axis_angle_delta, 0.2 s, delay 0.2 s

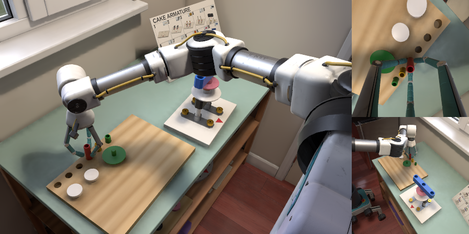R 654 -91 53, 0 0 -100, 99 13 0, 23, tips 0 -18 200, 16 9 199, -16 9 199. Base. Camera 86 277 830, 39 -62 -69, -81 -58 7

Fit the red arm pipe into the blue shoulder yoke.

position: 0.0 0.0 0.0; gripper: 1.5; thumb: 0.0 0.3 -0.1; index: -0.3 -0.2 0.0; middle: 0.3 -0.2 0.0
